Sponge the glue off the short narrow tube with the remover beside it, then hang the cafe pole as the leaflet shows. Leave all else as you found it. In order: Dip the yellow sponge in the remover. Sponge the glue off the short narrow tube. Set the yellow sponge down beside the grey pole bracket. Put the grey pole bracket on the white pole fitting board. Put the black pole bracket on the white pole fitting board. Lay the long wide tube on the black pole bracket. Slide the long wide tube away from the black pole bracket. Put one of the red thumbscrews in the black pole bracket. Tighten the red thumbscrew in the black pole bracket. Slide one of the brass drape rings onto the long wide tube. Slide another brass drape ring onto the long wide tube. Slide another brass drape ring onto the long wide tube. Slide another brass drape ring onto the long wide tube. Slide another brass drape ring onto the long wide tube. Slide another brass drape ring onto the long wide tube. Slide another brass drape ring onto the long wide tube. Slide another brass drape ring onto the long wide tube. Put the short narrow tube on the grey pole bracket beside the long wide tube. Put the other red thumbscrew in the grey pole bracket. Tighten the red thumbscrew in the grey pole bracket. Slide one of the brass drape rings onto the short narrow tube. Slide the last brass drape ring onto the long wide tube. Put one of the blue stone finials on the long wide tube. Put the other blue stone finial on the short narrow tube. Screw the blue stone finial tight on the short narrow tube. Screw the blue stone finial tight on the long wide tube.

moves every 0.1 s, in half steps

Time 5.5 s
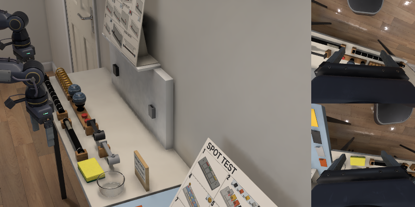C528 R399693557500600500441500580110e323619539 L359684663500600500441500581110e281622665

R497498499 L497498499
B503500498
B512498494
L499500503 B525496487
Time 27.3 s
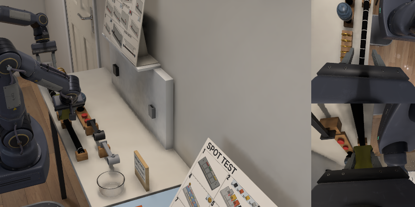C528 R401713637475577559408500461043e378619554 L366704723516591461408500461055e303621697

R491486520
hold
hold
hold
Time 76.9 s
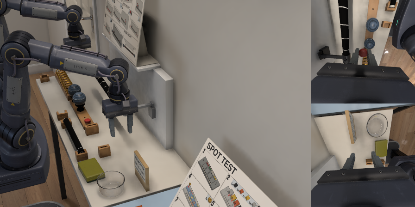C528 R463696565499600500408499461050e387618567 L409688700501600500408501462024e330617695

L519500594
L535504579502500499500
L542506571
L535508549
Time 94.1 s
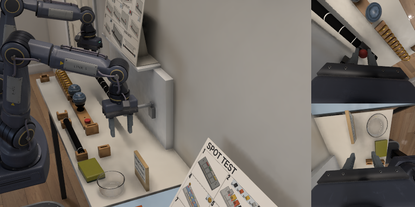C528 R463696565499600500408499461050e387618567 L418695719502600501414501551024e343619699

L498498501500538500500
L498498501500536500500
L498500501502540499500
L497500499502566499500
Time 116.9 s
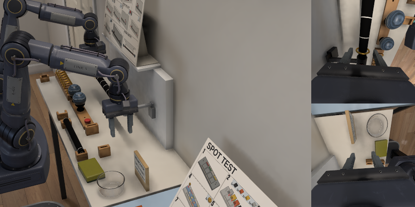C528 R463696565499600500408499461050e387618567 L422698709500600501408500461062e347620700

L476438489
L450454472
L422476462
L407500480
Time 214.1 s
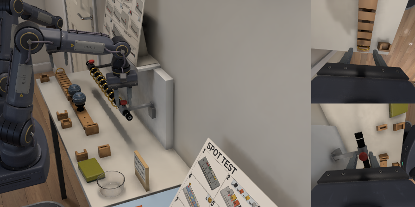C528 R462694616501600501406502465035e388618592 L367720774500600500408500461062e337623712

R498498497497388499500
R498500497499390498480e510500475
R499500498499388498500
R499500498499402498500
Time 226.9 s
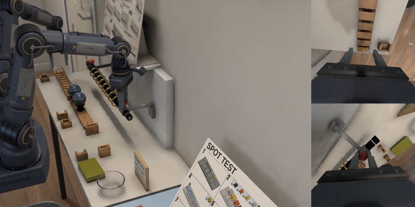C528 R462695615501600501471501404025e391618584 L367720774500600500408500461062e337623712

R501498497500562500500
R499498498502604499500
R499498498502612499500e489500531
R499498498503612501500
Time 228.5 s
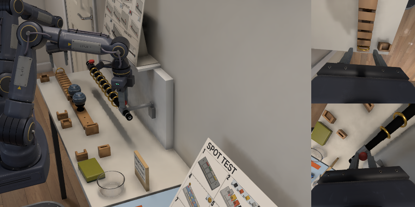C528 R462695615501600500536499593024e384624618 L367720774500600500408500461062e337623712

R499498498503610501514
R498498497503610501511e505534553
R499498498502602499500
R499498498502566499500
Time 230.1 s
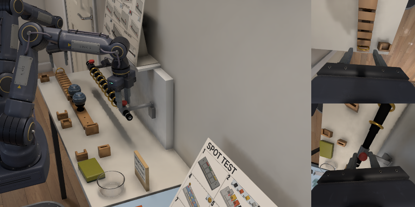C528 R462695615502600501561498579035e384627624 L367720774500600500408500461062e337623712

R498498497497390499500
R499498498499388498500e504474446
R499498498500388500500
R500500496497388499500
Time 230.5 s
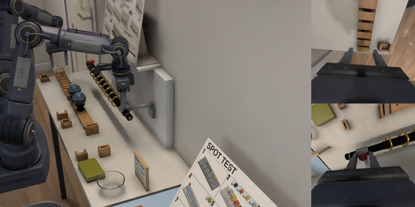C528 R462695615501600501473500596035e384622612 L367720774500600500408500461062e337623712

R501498497499388498500e508484448
R499498498499390498500
R499498498497390499500
R498500497497390499500e511492458
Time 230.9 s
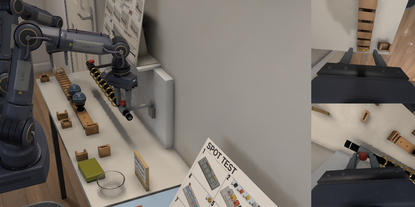C528 R462695615502600500411501545035e386618600 L367720774500600500408500461062e337623712

R499500498499388498500
R497498499500390500500
R499498498497388499500e513498464
R498498497497390499500
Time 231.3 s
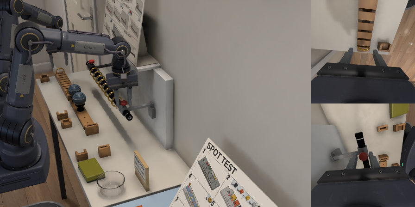C528 R462695615502600500407502465035e389617591 L367720774500600500408500461062e337623712

R497500499499390498500
R499500498500390500480e509502476
R499498498499392498500
R499498498499404498500
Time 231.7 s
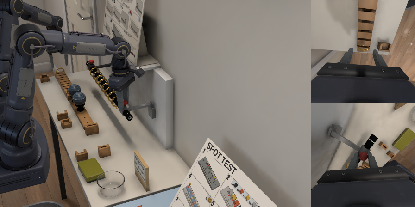C528 R462695615502600501461501408025e391618585 L367720774500600500408500461062e337624712

R498498497500480500500
R499500498501562502500e496498519
R499500498503604501500
R499500498503608501500
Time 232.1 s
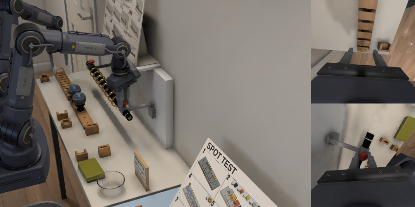C528 R462695615502600501426502432024e390617586 L367720774500600500408500461062e337623712

R499500498501582502500
R499498498501552502500e495502522
R499500498501540502500
R499500498500536500500
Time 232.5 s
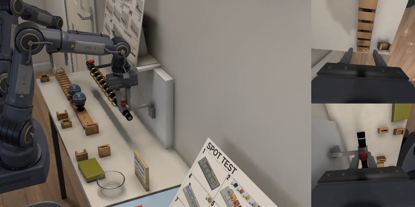C528 R462695615502600500407502464024e389618591 L367720774500600500408500461062e337624712

R499500498500536500500
R499500498501536502500
R499500498503536501500
R498500497502538499500
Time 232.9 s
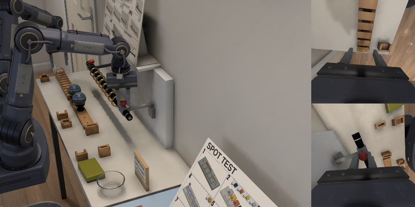C528 R462695615502600500400502493024e388618592 L367720774500600500408500461062e337623712

R498500497501538502500
R499498498501538502500e498502520
R499498498501538502500
R499500498502538499500
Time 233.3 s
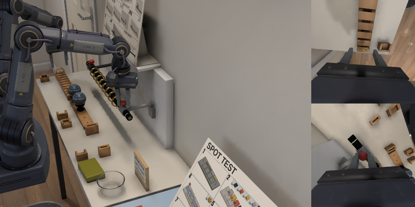C528 R462695615502600500402502521024e387618596 L367720774500600500408500461062e337623712

R498500497502538499500
R498498497501538502500
R499498498500488500500
hold
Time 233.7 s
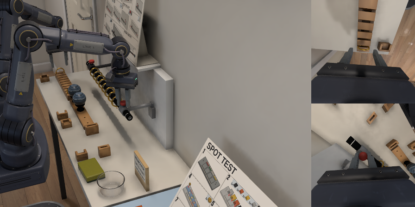C528 R462695615502600500404502527024e387618597 L367720774500600500408500461062e337623712

hold
hold
hold
R499500498502498499528
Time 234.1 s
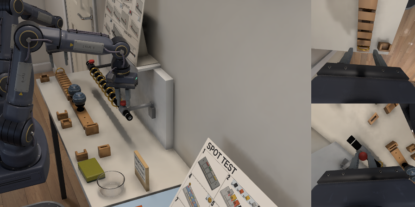C528 R462695615502600500403502526024e387618596 L367720774500600500408500461062e337623712

hold
hold
R499498498500500500500
hold
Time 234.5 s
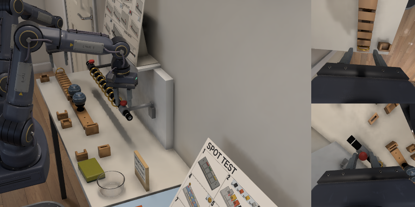C528 R462695615502600500403502525044e387618596 L367720774500600500408500461062e337623712

hold
hold
hold
R496492498
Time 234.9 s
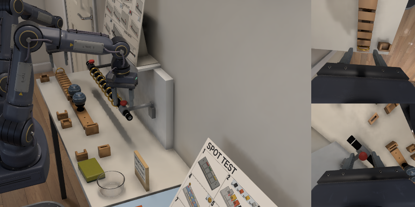C528 R462695615502600500403502525052e387618596 L367720774500600500408500461062e337623712

R492478495
R484470501
R467472516501496502500e476494491
R443480533499492503500e464492492
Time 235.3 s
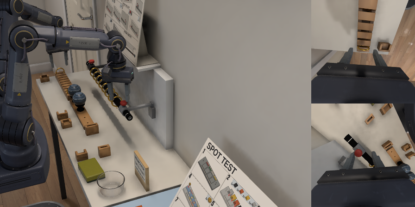C528 R457689618501600500403501523052e384617593 L367720774500600500408500461062e337623712

R423486550499490503500e456490485
R412492567501488502500e456492490
R411498584501484502500
R414504596499480503500
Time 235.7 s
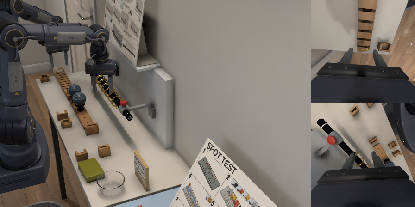C528 R441688631501600501401501515052e374615591 L367720774500600500408500461062e337623712

R418510603498478501500
R420512609500478500500e471506549
R420510609503478501500e471510556
R421512611503476501510e472514560
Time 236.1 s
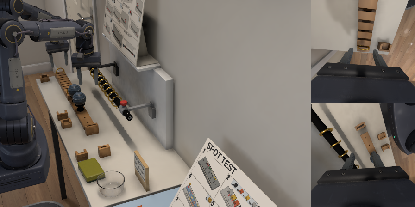C528 R422691657500600500400500497052e368616601 L367720774500600500408500461062e337623712

R423514611500476500500
R429518613500478500500
R431522616501478502500
R438524616503478501500e487540581
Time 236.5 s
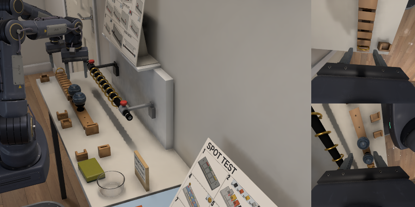C528 R408695679500600499402500482062e364621616 L367720774500600500408500461062e337623712

R444526618503478501500e489548585
R444534618503478501500e495554586
R448546613503480501500e501560584
R458562595502484499500e500562575
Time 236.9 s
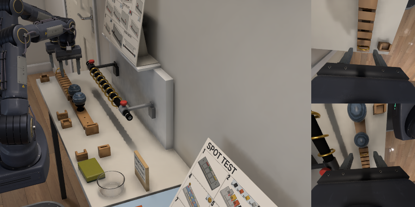C528 R394704707500600500406500465062e362633634 L367720774500600500408500461062e337623712

R470578566502488499500e499554559
R482578539e499542540
R493562519503498501500e500528526
R500538507
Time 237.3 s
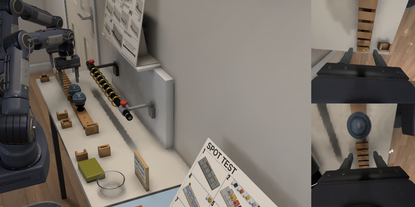C528 R391719715500600500408500461062e362642644 L367720774500600500408500461062e337623712

hold
R501502497
hold
hold
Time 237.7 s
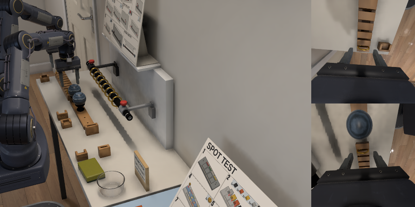C528 R391720715500600500408500461062e362643645 L367720774500600500408500461062e337623712

R499508498 L499508498
R499520498 L499518498
R501534497 L496532498
R501540497 L496540498
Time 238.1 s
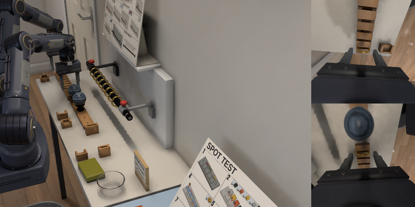C528 R391726715500600500408500461062e362644645 L367726774500600500408500461062e338624714

R501536497 L498534497
R499524498500500500478 L499524498500500500478
R499510498 L499510498
L499502498
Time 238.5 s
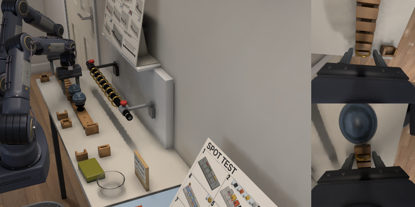C528 R391730716500600500408500461048e362646647 L367730774500600500408500461062e341626716

hold
hold
hold
R499496498500500500493 L499494498
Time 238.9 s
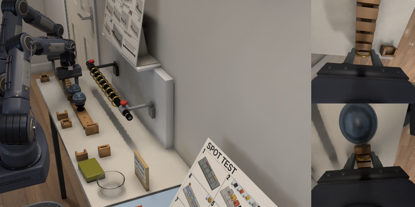C528 R391730716500600500408500461046e362646647 L367730774500600500408500461046e341626716

R499480498500500500504 L499480498502500499493
R501458497 L499462498502500499504
R500424496 L498436497500500500500
R500394496e500478481 L501418494
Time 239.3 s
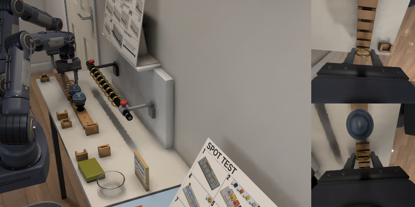C528 R392719715500600500408500461046e363643645 L367720774500600500408500461046e337624713

R508382490 L513412490
R519390481 L528418480
R540426459 L548440468
R559466435 L565462457
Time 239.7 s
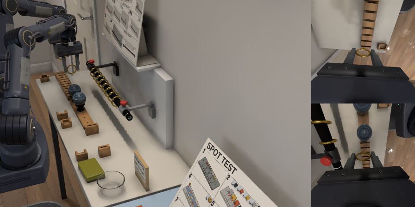C528 R396700711500600500408500461046e365637639 L373707770500600500408500461046e332621708

R567492407e510452444 L575478451
R565500384e506446430 L577488450
R559500371e507446420 L577492450
R558500370e510454418 L577492450
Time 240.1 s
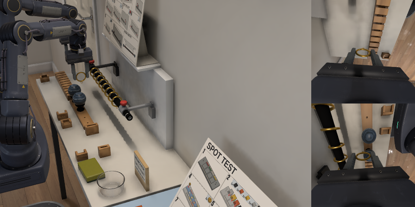C528 R411700685500600501408500461046e368626624 L391703759500600500408500461046e337621707

R555502369e513460419 L575492446
R554504367499502498500e517466418 L572494441
R552502368e519470417 L565494434
R553502370e521478421 L554496431
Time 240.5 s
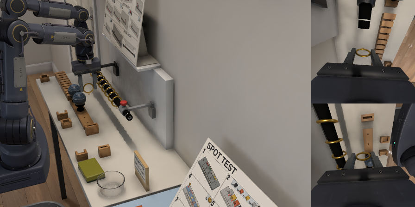C528 R423700658500600501408500462046e371618606 L406702747500600500408500461046e343621706

R556502366e521482421 L536496437500500500500
R557502368e522488422 L521498454
R553500370e522492425 L509498476
R555502369e521496428
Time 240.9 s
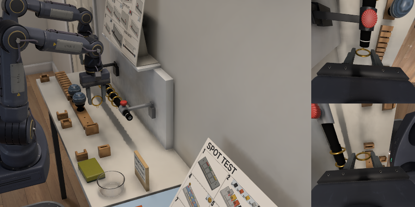C528 R435701630500600501408500461046e376615588 L411702739500600500408500461046e344621704

R555502369e520500433
R554502372
R555502369
R553502377
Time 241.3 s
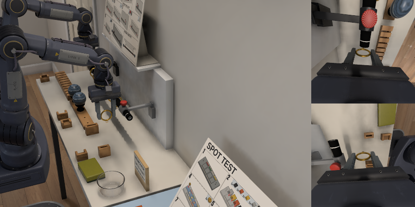C528 R447702602500600501408500462046e380615574 L411702739500600500408500461046e344621704

R559500402
R566500433
R576500478
R578498515e563516586
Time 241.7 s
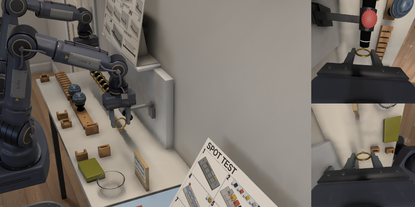C528 R460702591500600500408500462046e388616579 L411702739500600500408500461046e344621704

R564498526e553518570
R544498522e538516542
R522500512e521510518
Re509504506
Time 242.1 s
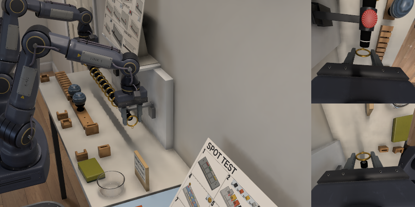C528 R471703595500600500408500462046e396620589 L411702739500600500408500461046e344621704

hold
hold
hold
hold
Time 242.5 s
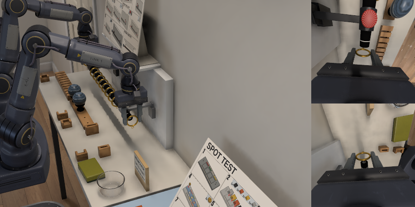C528 R471703595500600500408500462046e396620589 L411702739500600500408500461046e344621704

hold
R497496499
hold
hold
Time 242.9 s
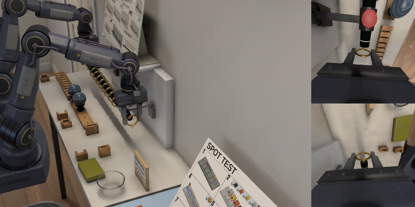C528 R471702596500600500408500462046e396619589 L411702739500600500408500461046e344621704

hold
R493500511 L502498487
R487500525 L506498475
R483498534 L512498467
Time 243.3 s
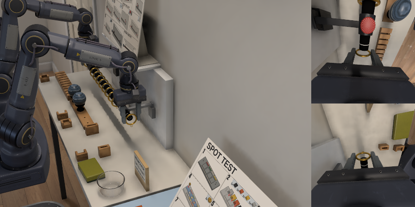C528 R469702599500600500408500462046e395619589 L412702735500600500408500461046e344620703

R483500537500498500500 L514500463
R486504530 L510504468
R490508518501500502516 L506506480500500500516
L503502489
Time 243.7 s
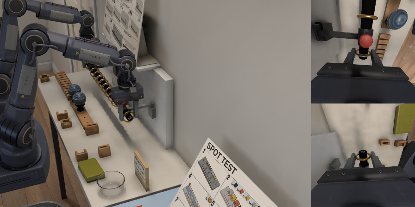C528 R467704605500600500408500461046e394619591 L414703730500600500408500461046e345620702

R498502501500500500500
hold
hold
hold
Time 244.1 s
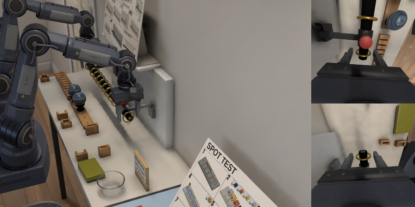C528 R467704605500600500408500461062e394619591 L414703730500600500408500461062e345620702

hold
hold
R498482497 L497482502
R499462494500500500520 L495462503500500500520
